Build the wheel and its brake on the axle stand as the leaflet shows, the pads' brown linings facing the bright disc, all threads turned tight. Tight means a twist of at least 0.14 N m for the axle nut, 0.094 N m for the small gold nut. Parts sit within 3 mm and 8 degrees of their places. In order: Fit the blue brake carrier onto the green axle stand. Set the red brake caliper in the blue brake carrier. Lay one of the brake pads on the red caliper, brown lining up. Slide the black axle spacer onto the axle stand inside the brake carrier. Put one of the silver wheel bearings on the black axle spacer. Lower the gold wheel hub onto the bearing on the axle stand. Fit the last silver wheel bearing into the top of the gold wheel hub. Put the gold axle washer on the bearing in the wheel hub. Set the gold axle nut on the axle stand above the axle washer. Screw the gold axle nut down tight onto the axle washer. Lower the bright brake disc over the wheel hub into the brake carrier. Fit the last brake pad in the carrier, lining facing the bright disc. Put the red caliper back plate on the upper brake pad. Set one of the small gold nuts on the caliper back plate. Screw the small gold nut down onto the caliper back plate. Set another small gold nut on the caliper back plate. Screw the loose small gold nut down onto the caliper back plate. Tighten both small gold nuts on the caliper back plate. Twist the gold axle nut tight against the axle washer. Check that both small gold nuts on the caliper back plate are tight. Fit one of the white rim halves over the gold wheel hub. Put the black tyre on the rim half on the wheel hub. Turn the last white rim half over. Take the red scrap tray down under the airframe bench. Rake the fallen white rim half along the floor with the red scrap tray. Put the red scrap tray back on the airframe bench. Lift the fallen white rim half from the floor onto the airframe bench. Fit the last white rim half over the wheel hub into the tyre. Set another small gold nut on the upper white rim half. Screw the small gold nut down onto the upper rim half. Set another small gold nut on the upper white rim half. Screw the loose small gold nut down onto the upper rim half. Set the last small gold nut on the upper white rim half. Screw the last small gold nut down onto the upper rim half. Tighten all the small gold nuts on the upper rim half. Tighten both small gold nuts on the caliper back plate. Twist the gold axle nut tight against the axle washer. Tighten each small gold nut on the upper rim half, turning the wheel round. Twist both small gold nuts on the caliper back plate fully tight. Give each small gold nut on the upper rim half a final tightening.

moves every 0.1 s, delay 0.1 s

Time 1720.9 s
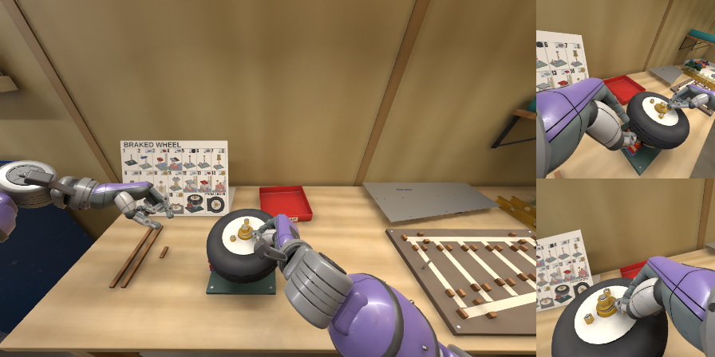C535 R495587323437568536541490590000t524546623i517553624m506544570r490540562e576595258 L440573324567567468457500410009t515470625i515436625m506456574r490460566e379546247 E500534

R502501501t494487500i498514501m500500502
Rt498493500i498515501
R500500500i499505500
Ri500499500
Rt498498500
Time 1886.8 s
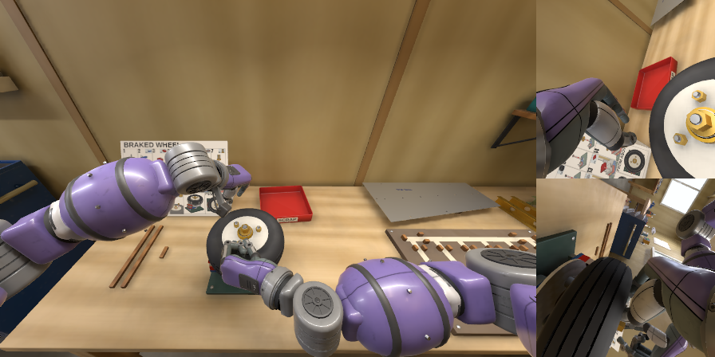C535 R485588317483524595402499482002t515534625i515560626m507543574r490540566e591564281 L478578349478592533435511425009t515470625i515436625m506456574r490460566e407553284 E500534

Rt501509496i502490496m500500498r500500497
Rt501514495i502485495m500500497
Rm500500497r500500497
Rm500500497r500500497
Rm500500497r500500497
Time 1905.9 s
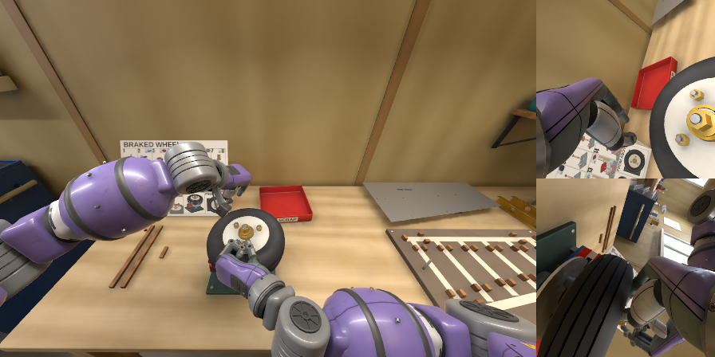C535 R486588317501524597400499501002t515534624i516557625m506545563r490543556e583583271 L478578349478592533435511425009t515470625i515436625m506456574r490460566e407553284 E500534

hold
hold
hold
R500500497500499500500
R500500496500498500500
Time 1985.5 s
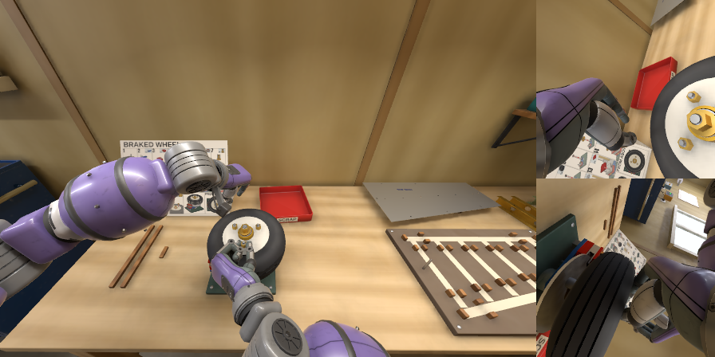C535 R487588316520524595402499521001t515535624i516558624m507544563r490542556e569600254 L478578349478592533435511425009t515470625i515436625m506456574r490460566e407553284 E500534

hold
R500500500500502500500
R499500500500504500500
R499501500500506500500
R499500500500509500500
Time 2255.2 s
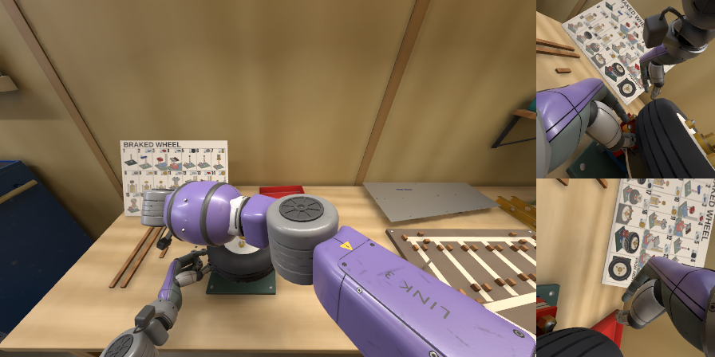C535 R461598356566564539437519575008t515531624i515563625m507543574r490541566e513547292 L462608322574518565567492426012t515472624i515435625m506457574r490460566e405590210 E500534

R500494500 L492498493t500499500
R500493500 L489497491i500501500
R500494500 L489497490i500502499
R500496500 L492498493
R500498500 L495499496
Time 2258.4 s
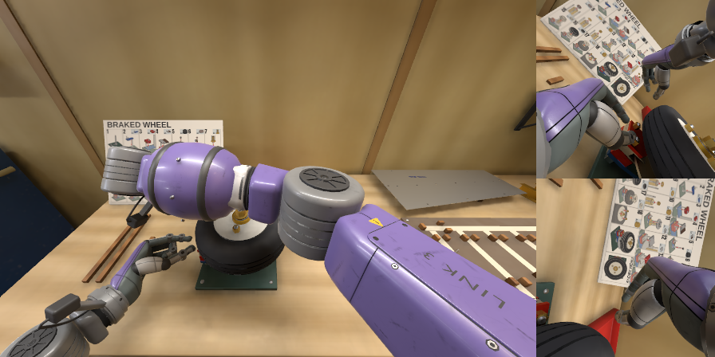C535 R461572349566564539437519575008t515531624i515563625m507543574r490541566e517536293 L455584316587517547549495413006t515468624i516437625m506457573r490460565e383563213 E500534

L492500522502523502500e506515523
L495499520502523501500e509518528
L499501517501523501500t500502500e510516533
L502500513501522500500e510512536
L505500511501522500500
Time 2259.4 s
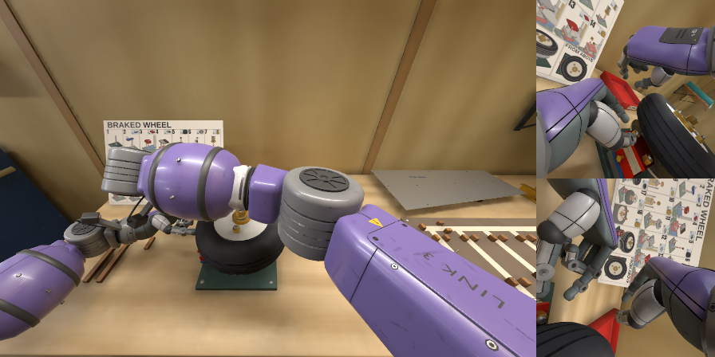C535 R461573349566564539437519575008t515531624i515563625m507543574r490541566e517536293 L456585329594517470470500405010t514471625i515435626m506457574r490460566e394574247 E500534

L509501501500512500500
hold
hold
L500500500
hold
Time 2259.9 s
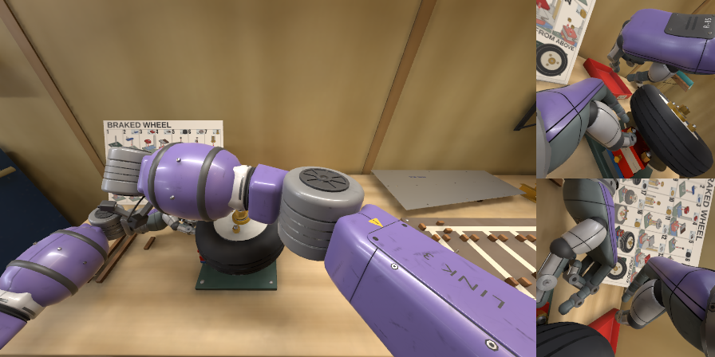C535 R461573349566564539437519575008t515531624i515563625m507543574r490541566e517536293 L459585329587517454454500411010t514471625i515435626m506457574r490460566e399575257 E500534

hold
L502501499
L505502497499500501500
L507502496
L507502495498500501500
L506502496
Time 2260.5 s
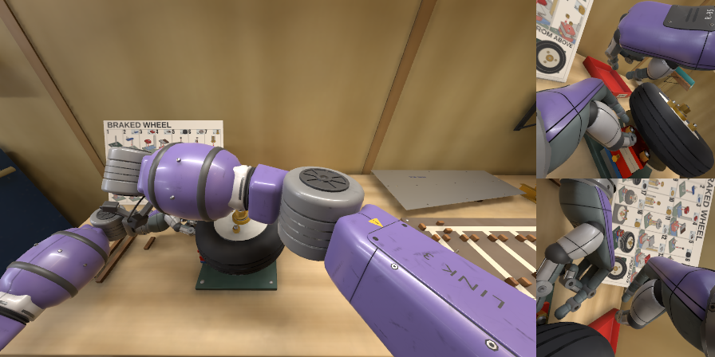C535 R461573349566564539437519575008t515531624i515563625m507543574r490541566e517536293 L461586328587517454454499411010t514471625i515435626m506457574r490460566e399575256 E500534

L505501498
hold
hold
hold
Lt501496500i501504500
Lt501494500i501506500
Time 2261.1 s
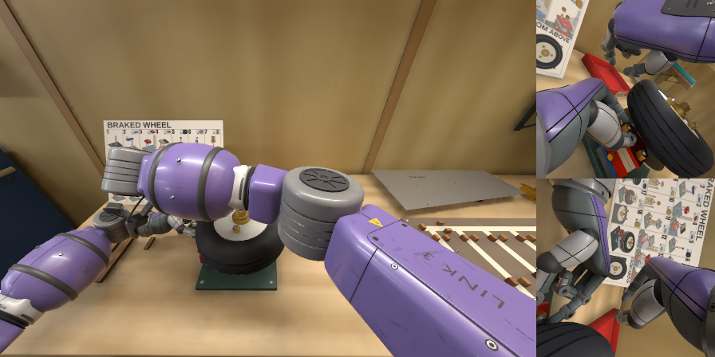C535 R461573349566564539437519575008t515531624i515563625m507543574r490541566e517536293 L463586327587517454454498411010t514471625i515435626m506457574r490460566e399576255 E500534

Lt500494500i500506500
Lt500495500i500506500
Lt500500499
Lt501494498i501506498r500500499
Lt501488496i502511495m500500497r500500497
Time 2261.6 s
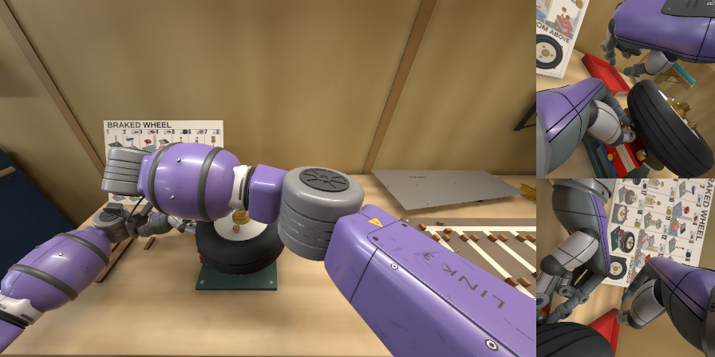C535 R461573349566564539437519575008t515531624i515563625m507543574r490541566e517536293 L463586327587517454454498411003t515467625i516442626m506457574r490460566e399576255 E500534

L500500499t502484495i503514494
Lm500500497r500500497
Lm500500497r500500497
L500500500m500500497r500500497
Lm500500497r500500497
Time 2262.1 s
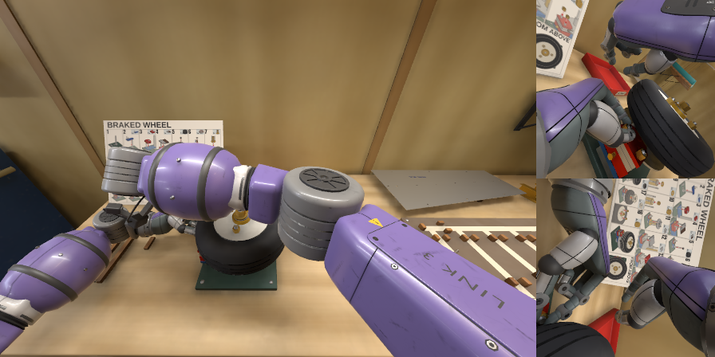C535 R461573349566564539437519575008t515531624i515563625m507543574r490541566e517536293 L463586327587517454454497411001t515465624i517442625m506456570r490460561e399576255 E500534

hold
Lm500500497r500499497
L500500500500501500500
L500500500500503500500m500500497r500499498
L500500501500504500500
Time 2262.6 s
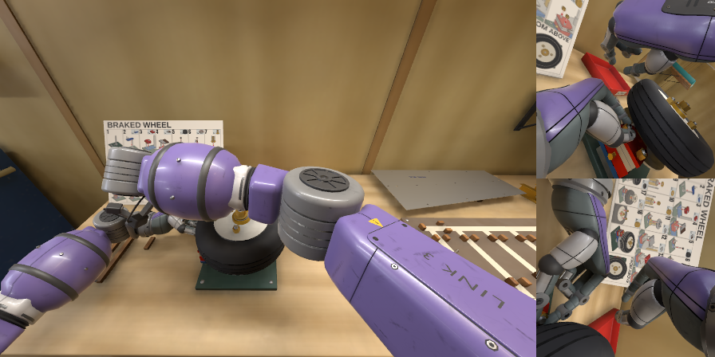C535 R461573349566564539437519575008t515531624i515563625m507543574r490541566e517536293 L463586327587517453453497412001t515465624i517442625m506456566r490459557e399576255 E500534

L500501501500505500500m500499498r500499499
L501501501500505500500
L501501501500504500500
hold
hold
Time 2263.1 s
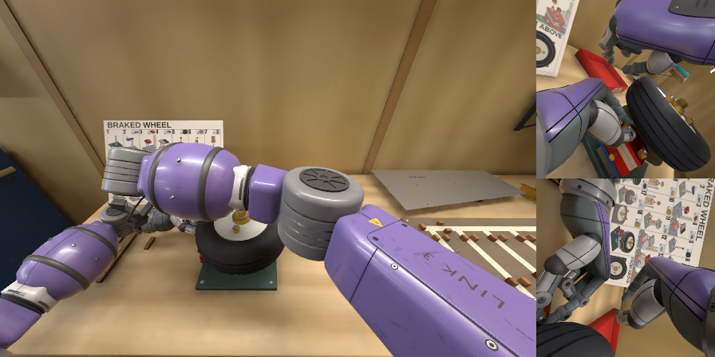C535 R461573349566564539437519575008t515531624i515563625m507543574r490541566e517536293 L463587327583517447446497416002t516465624i517442625m506455563r490458556e401576259 E500534

L500500500500503500500t501483494i502517494r500499500
L500500501500506500500t502474489i503525488
L501501501500510500500t502473488i504527487
L501500501500511500500t503472488
L501500501500511500500
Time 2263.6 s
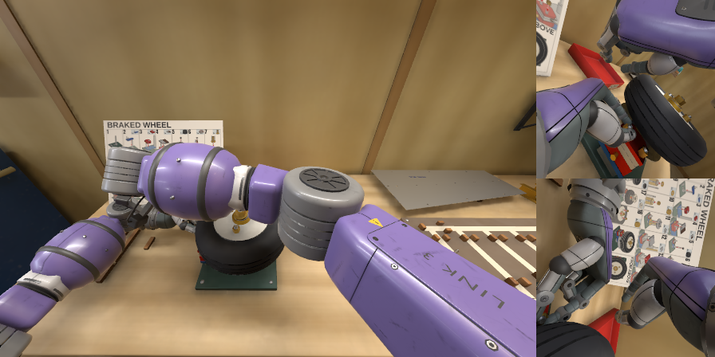C535 R461573349566564539437519575008t515531624i515563625m507543574r490541566e517536293 L463587327577517439438498421001t516465624i517443625m506455563r490457556e404575264 E500534

L501501501500508500500
hold
L500501500500502501500
hold
hold
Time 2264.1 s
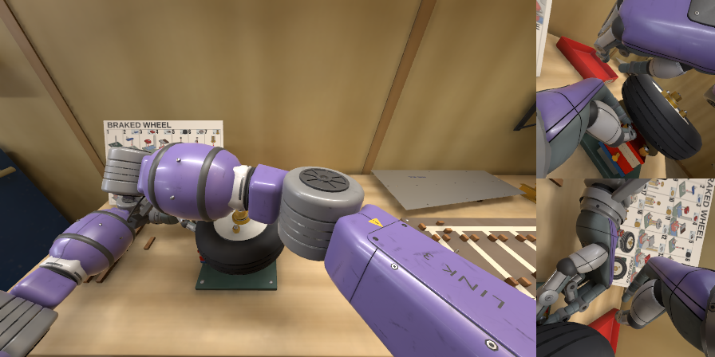C535 R461573349566564539437519575008t515531624i515563625m507543574r490541566e517536293 L463587328571517432431497427001t516465624i516443625m506455563r490457556e409573270 E500534

L500501500500502500500t502470486i505527486
L500500500500505500500t502469486i505528486
L501500500500508500500
L501500500500509500500
L501500500500509500500
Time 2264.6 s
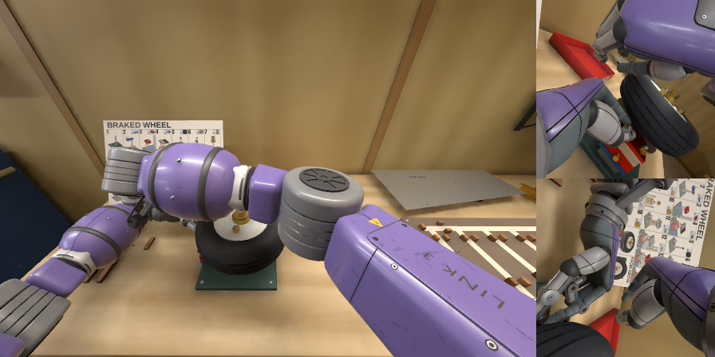C535 R461573349566564539437519575008t515531624i515563625m507543574r490541566e517536293 L463586328566517427426498433001t516465624i517443625m506455563r490457556e411572274 E500534

L501500500500507500500
hold
hold
L499500499500501500500
hold
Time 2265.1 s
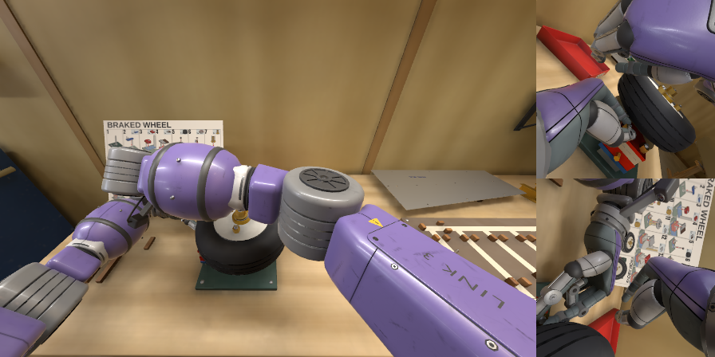C535 R461573349566564539437519575008t515531624i515563625m507543574r490541566e517536293 L463586328560517422421497439001t516465624i516443625m506455563r490457556e416570279 E500534

hold
Lt502476490i504522490
Lt500492498i501508498
Lt500501500i501500500
Lt500501500i500499500
Lt500502500i500499500
Lt500502500i500499500
Lt500506500i500496499m500500502r500501501
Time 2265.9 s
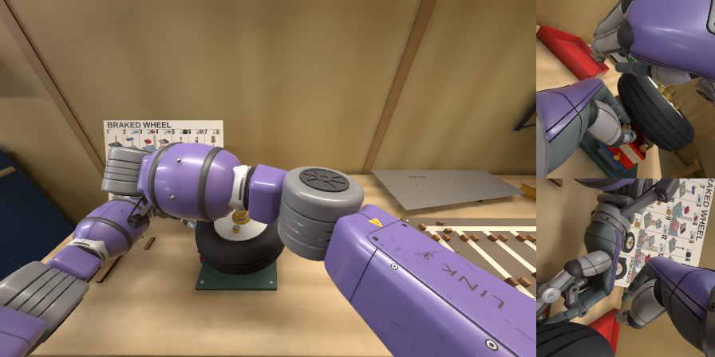C535 R461573349566564539437519575008t515531624i515563625m507543574r490541566e517536293 L463586327560517421421497439005t516467625i516439626m506455563r490457556e416570279 E500534

Li499494499m500501505r500501505
Lm500501504r500501505
Lt499501500i499498500m500502505r500501505
Lm500502504r500501505
Lm500501504r500501504
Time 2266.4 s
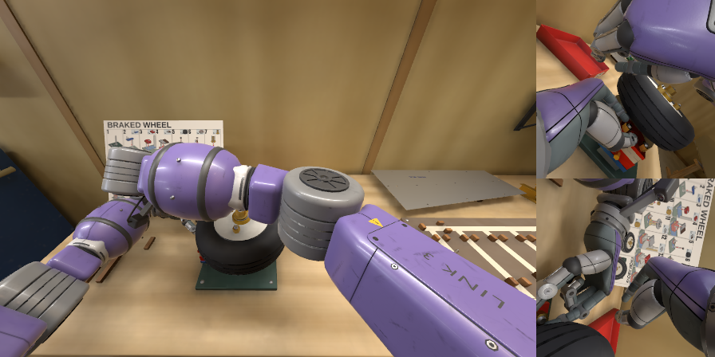C535 R461573349566564539437519575008t515531624i515563625m507543574r490541566e517536293 L463586327560517421421497439012t515472625i515434625m507457569r490459562e416570279 E500534

Li500501500
hold
Lm500499502
Lt500499500r500500501
hold
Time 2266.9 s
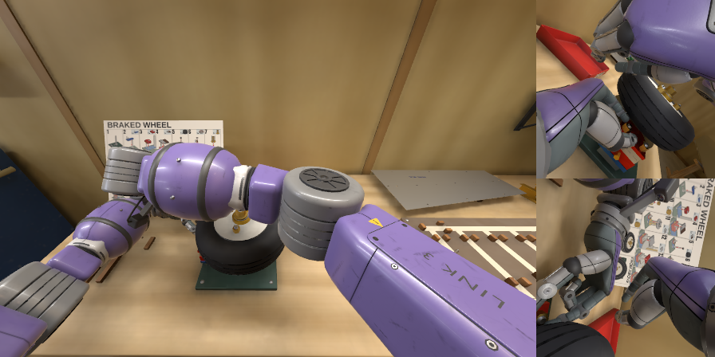C535 R461573349566564539437519575008t515531624i515563625m507543574r490541566e517536293 L463586327560517422421497439012t515472625i515434625m507458573r490459565e416570279 E500534

Lm500499501
hold
hold
hold
hold
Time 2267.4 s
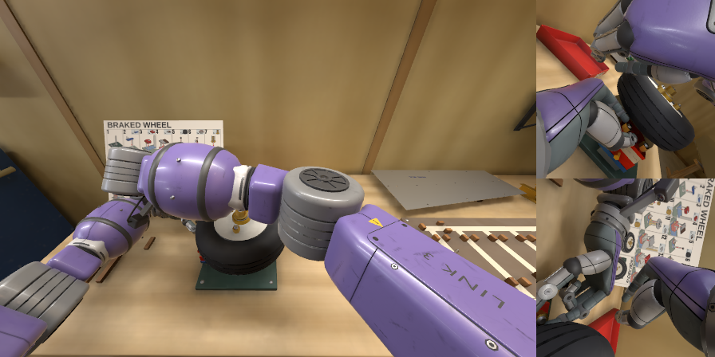C535 R461573349566564539437519575008t515531624i515563625m507543574r490541566e517536293 L463586327560517422421497439011t515472625i515434625m507457574r490459566e416570279 E500534

hold
hold
hold
hold
hold
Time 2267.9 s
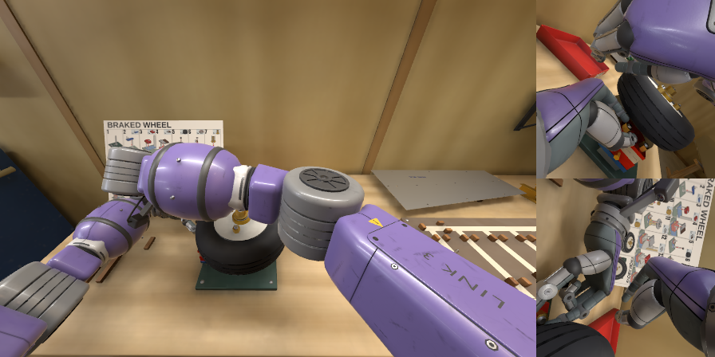C535 R461573349566564539437519575008t515531624i515563625m507543574r490541566e517536293 L463586327560517422421497439011t515472625i515434625m507457574r490459566e416570279 E500534

hold
hold
hold
hold
hold
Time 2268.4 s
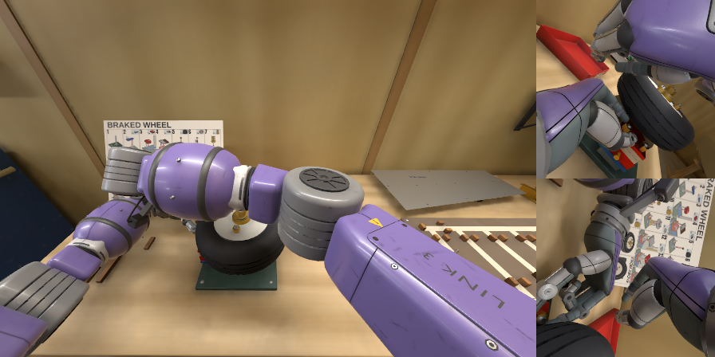C535 R461573349566564539437519575008t515531624i515563625m507543574r490541566e517536293 L463586327560517422421497439011t515471625i515434625m507457574r490459566e416570279 E500534

hold
hold
hold
hold
hold
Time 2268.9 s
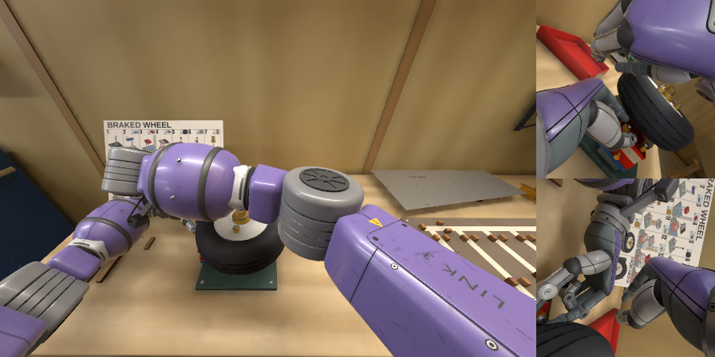C535 R461573349566564539437519575008t515531624i515563625m507543574r490541566e517536293 L463586327560517422421497439011t515471625i515434625m507457574r490459566e416570279 E500534

hold
hold
hold
hold
hold
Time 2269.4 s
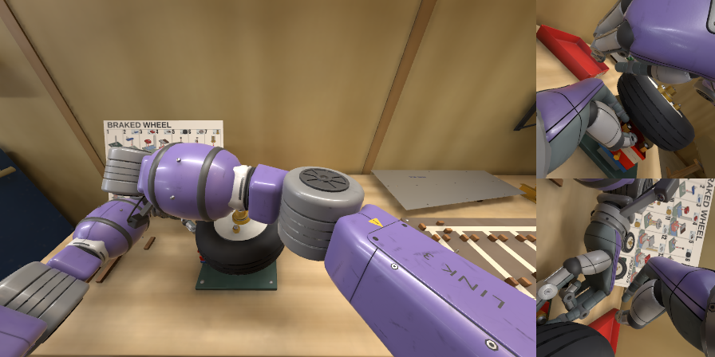C535 R461573349566564539437519575008t515531624i515563625m507543574r490541566e517536293 L463586327560517422421497439011t515471625i515434625m507457574r490459566e416570279 E500534

hold
hold
hold
hold
hold
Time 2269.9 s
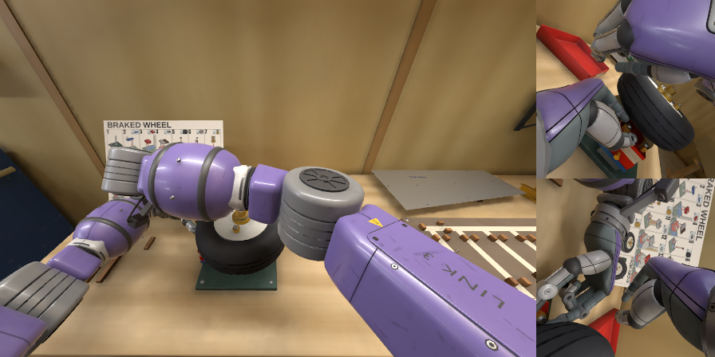C535 R461573349566564539437519575008t515531624i515563625m507543574r490541566e517536293 L463586327560517422421497439011t515472625i515434625m507457574r490459566e416570279 E500534

hold
hold
hold
hold
hold
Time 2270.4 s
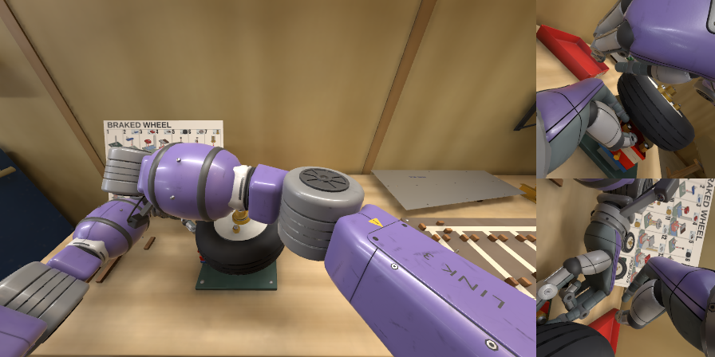C535 R461573349566564539437519575008t515531624i515563625m507543574r490541566e517536293 L463586327560517422421497439011t515471625i515434625m507457574r490459566e416570279 E500534

hold
hold
hold
hold
hold
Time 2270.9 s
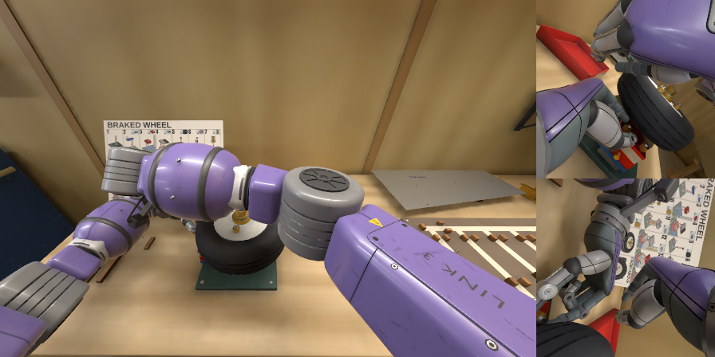C535 R461573349566564539437519575008t515531624i515563625m507543574r490541566e517536293 L463586327560517422421497439011t515471625i515434625m507457574r490459566e416570279 E500534

hold
hold
hold
hold
hold
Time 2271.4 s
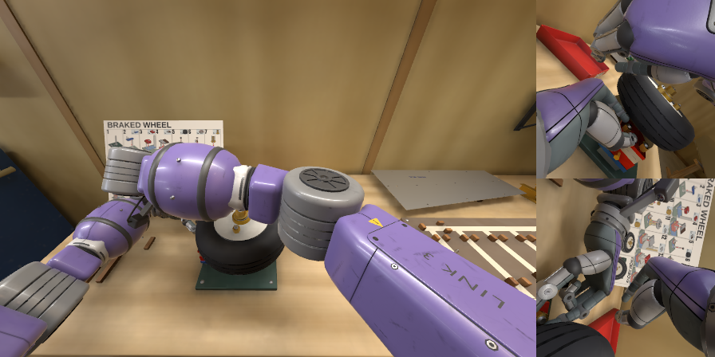C535 R461573349566564539437519575008t515531624i515563625m507543574r490541566e517536293 L463586327560517422421497439011t515471625i515434625m507457574r490459566e416570279 E500534

hold
hold
hold
hold
hold
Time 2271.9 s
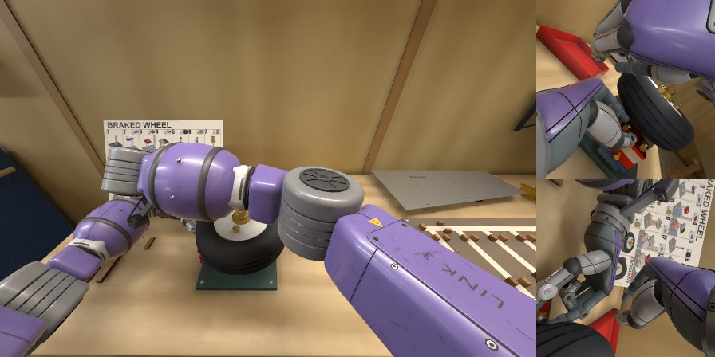C535 R461573349566564539437519575008t515531624i515563625m507543574r490541566e517536293 L463586327560517422421497439011t515471625i515434625m507457574r490459566e416570279 E500534

hold
hold
hold
hold
hold
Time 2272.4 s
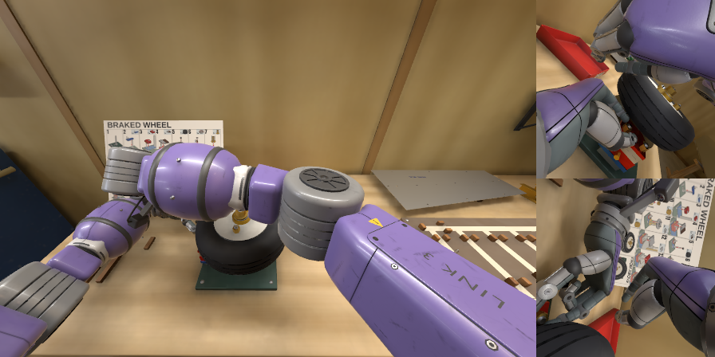C535 R461573349566564539437519575008t515531624i515563625m507543574r490541566e517536293 L463586327560517422421497439011t515472625i515434625m507457574r490459566e416570279 E500534

hold
hold
hold
hold
hold
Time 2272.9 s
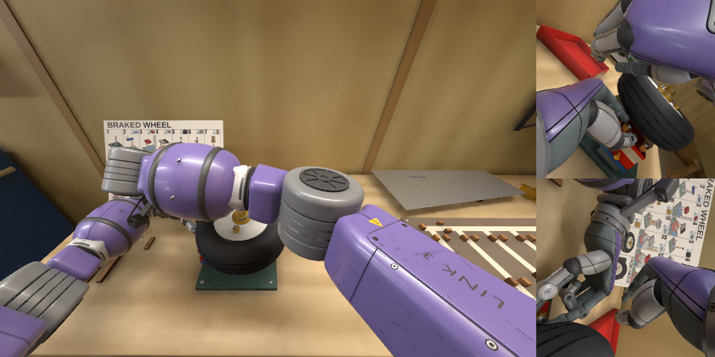C535 R461573349566564539437519575008t515531624i515563625m507543574r490541566e517536293 L463586327560517422421497439011t515471625i515434625m507457574r490459566e416570279 E500534

hold
hold
hold
hold
hold
